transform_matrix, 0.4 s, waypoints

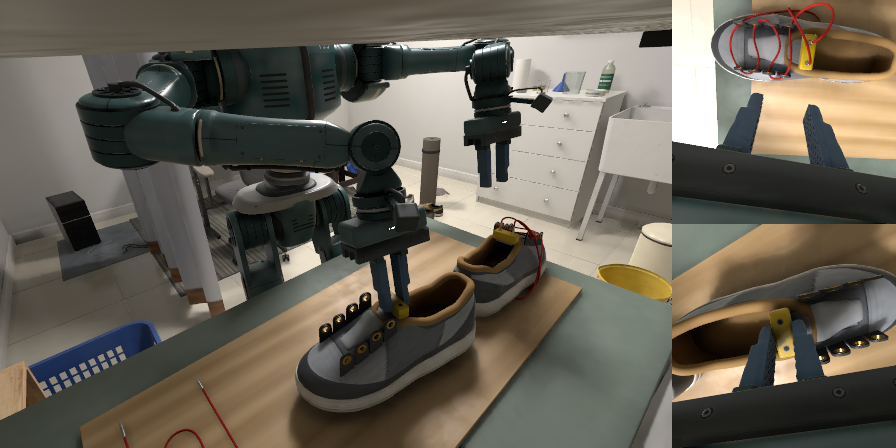R 546 -99 139, 25 -2 -97, -9 -100 -1, 18. L 446 245 209, 20 0 -98, 0 -100 0, 41. Base. Camera 832 -354 447, -77 46 -45, 53 85 -6
right matrix: 0.964 -0.092 0.249 0.546 -0.091 -0.996 -0.015 -0.099 0.249 -0.008 -0.968 0.139; gripper: 0.018
left matrix: 0.980 0.004 0.197 0.446 0.005 -1.000 -0.004 0.245 0.197 0.005 -0.980 0.209; gripper: 0.041
base: 0.000 0.000 0.000

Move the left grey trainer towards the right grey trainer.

right matrix: 0.964 -0.083 0.252 0.473 -0.082 -0.997 -0.013 -0.098 0.252 -0.008 -0.968 0.141; gripper: 0.000
left matrix: 0.980 0.004 0.198 0.446 0.005 -1.000 -0.003 0.245 0.198 0.004 -0.980 0.209
